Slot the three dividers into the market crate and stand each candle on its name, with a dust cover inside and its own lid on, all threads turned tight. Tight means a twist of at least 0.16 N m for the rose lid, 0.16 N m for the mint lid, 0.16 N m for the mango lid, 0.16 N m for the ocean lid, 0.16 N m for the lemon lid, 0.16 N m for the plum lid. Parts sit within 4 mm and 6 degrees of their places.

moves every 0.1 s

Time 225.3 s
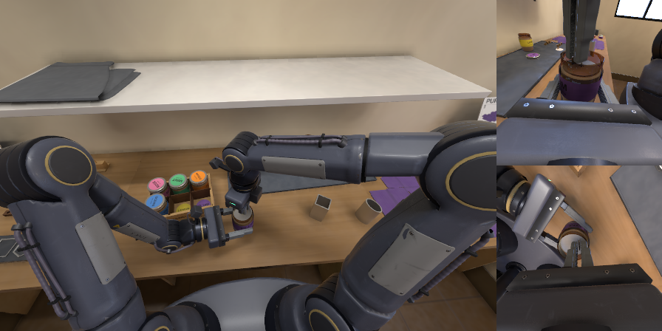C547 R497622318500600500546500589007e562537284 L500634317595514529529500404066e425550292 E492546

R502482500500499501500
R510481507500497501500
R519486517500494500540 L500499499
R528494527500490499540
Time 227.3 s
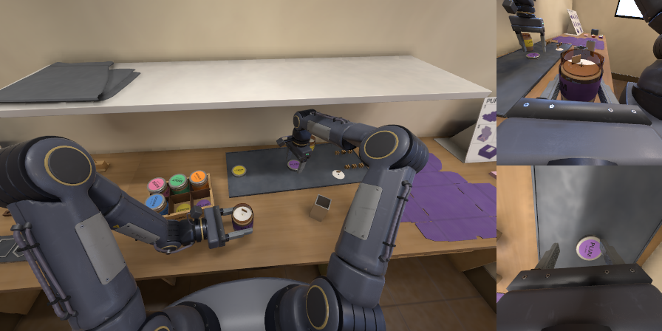C547 R551648391500600500458500591079e573563318 L500634317595514529529500404066e425550292 E492546

R514505530501492500500
R507504517
R502505505
hold
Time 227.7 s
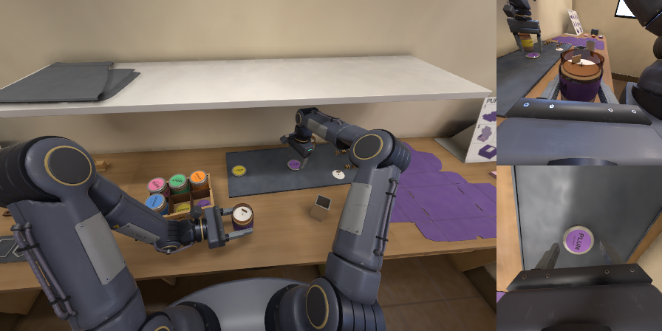C547 R554650397500600500453500588079e573570324 L500634317595514529529500404066e425550292 E492546

hold
R500499499
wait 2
R500504499
R500509498
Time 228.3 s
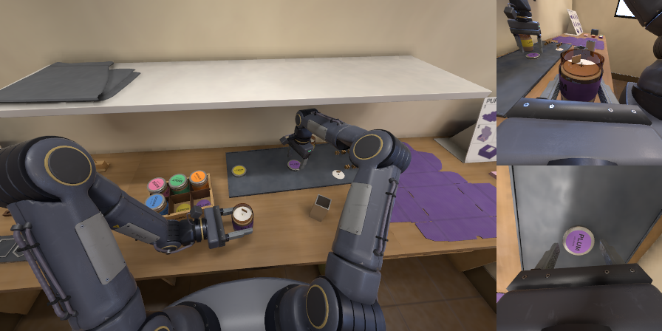C547 R554652397500600500453500588079e573570324 L500634317595514529529500404066e425550292 E492546

R500512498
R500511499
R500509499
R500506499
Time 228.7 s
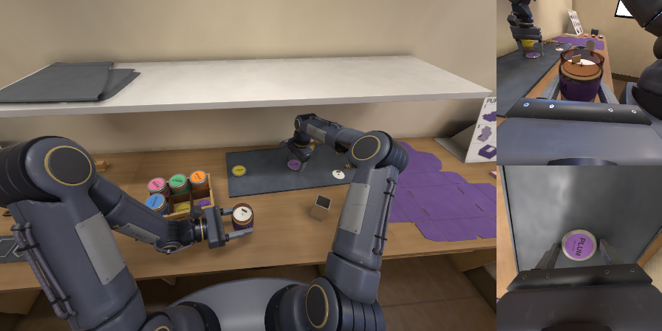C547 R554656397500600500453500588079e573572325 L500634317595514529529500404066e425550292 E492546

R499502499500499500500
R499500499
hold
R500499499500500500460
R500499499500500500460
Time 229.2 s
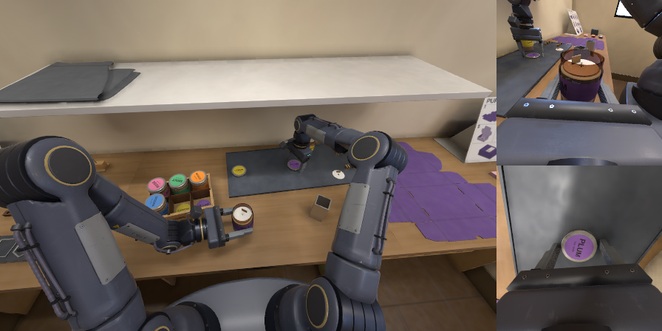C547 R554657397500600500453500588079e573572325 L500634317595514529529500404066e425550292 E492546

R500499499500500500460
R499499499500500500460
R499499499500500500490
R500499499500500500490
R500498499500500500490
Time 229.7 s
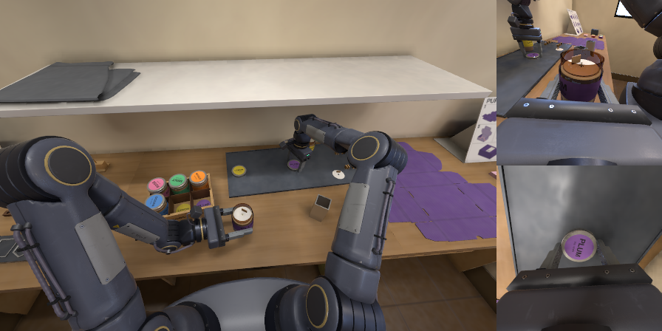C547 R554657397500600500453500588066e573572325 L500634317595514529529500404066e425550292 E492546

R500493499
R498487497
R492483488501498500500
R484481477500494500500
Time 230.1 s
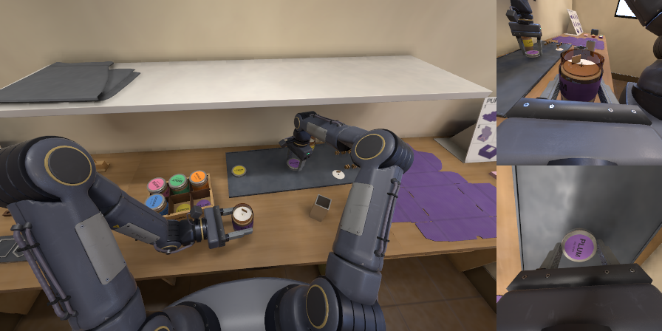C547 R552652393500600500451499587066e573569323 L500634317595514529529500404066e425550291 E492546

R477479466500490500500
R472479459500487500500
R469480455500486500500
R470482454499486500500
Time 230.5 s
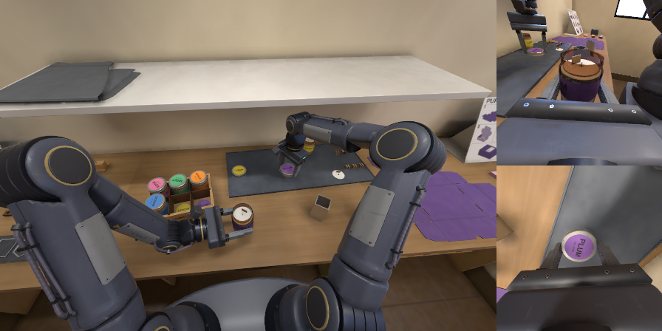C547 R540643377500600501436499576066e574557312 L500634317595514529529500404066e425550292 E492546

R470482454499485500500
R470482453500485500500
R471481454500486500500
R471479455499485500500
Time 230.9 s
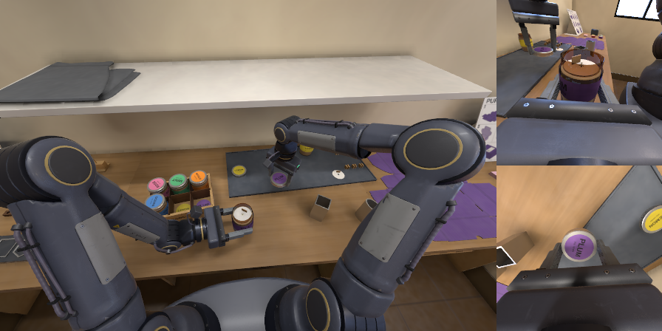C547 R528636357500600501420500561066e573548301 L500634317595514529529500404066e425550292 E492546

R472475457499485500500
R473472459499486500500
R472467461500486500500
R472465463500485500500
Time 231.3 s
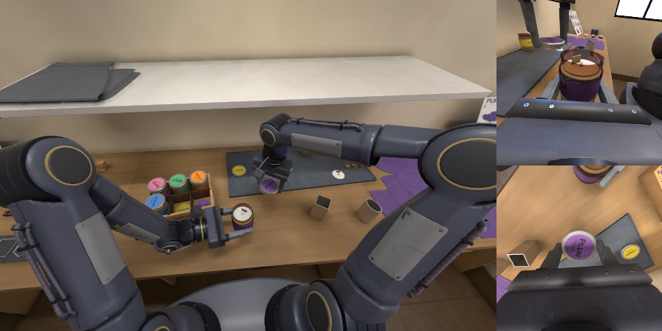C547 R516623341500600501409500542066e572542291 L500634317595514529529500404066e425550292 E492546

R471467463499485500500
R469472460499485500500
R467482458500486500500
R466492457500486501500
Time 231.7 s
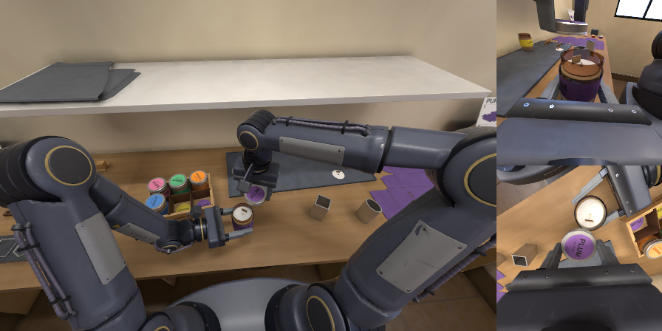C547 R503614324500600501402500522066e570540285 L500634317595514529529500404066e425550292 E492546

R471500462499489501500
R477505470499492500500
R488507484
R496507494e499502507
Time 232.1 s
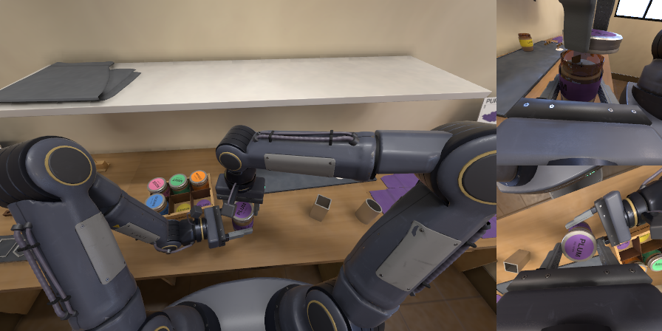C547 R495616314500600500401500512066e567539287 L500634317595514529529500404066e425550292 E492546

R500504499500500501500
hold
hold
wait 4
R500502503
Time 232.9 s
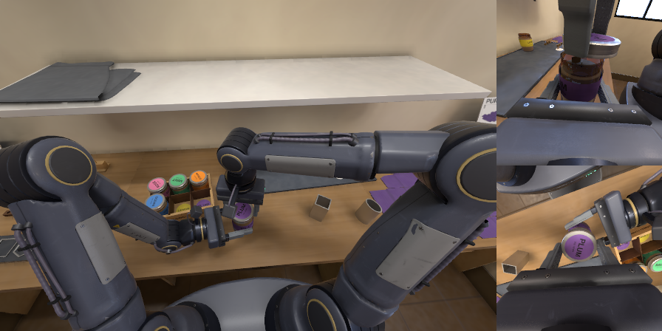C547 R495617314500600500401500512066e567540288 L500634317595514529529500404066e425550292 E492546

R501505506
R501506505
R500506502
R500506499
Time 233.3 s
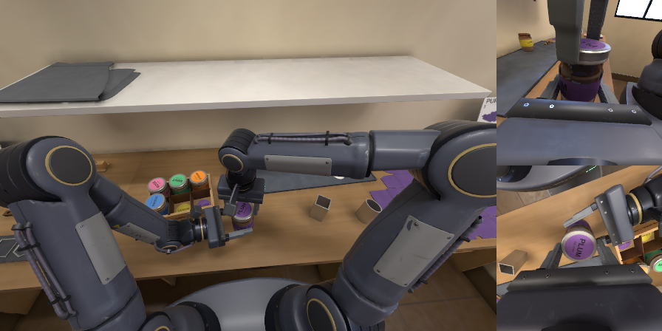C547 R495619316500600500401500512066e566540290 L500634317595514529529500404066e425550292 E492546

R500507499
R501508499
R501507499500504500500
R500503499500522500500
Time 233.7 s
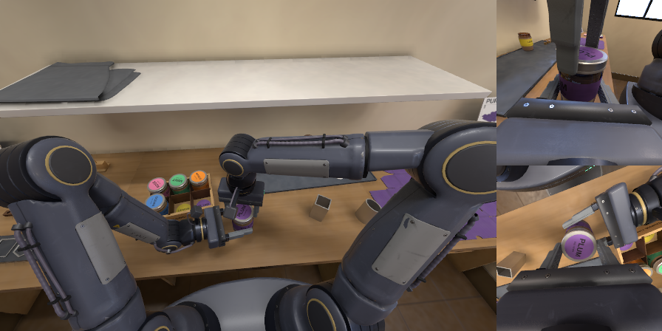C547 R495622316500600500401500514066e566541291 L500634317595515529529500404066e425550292 E492546

R500502499500542500500
R500501499500554500500
R501501498500555500500
R501502498500555500500
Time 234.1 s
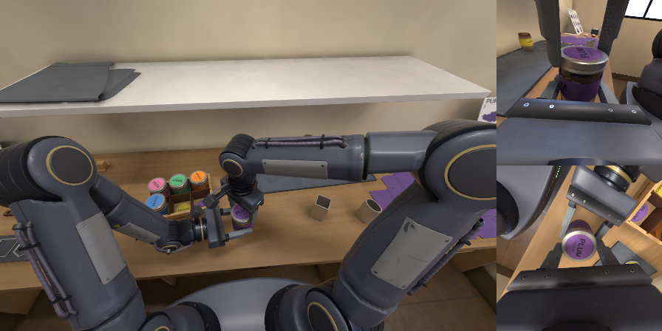C547 R495622316500600500432500574066e565539288 L500634317595515529529500404066e425550292 E492546

R500502498500556500500
R500502499500556500500
R500502499500555500500
R500502499500556500500
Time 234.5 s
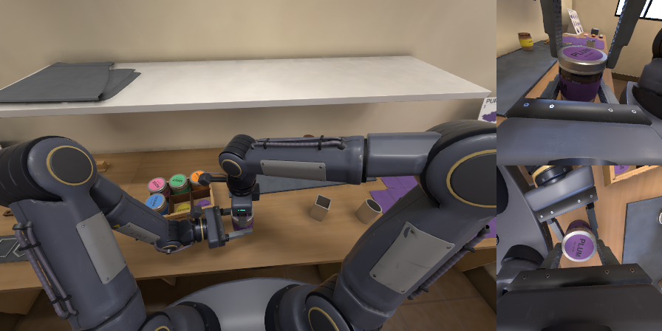C547 R495622316500600500506500600066e563538285 L500634317595514529529500404066e425550292 E492546

R500502499500557500500
R500502499500555500500
R500502499501556500500
R500502499501556500500
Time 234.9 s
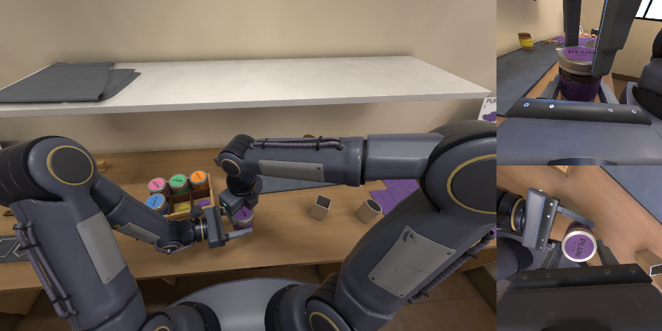C547 R495622316500600500576500564066e561537283 L500634317595514529529500404066e425550292 E492546

R500502499500556500500
R500502499500557500500
R500502499500556500500
R500502499500555500500
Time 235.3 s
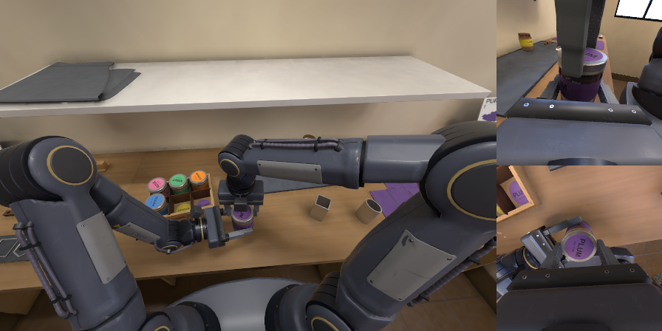C547 R495622316500600500599500489066e560536281 L500634317595514529529500404066e425550292 E492546

R500502499500555500500
R500502499500557500500
R500502499500557500500
R500502499500556500500
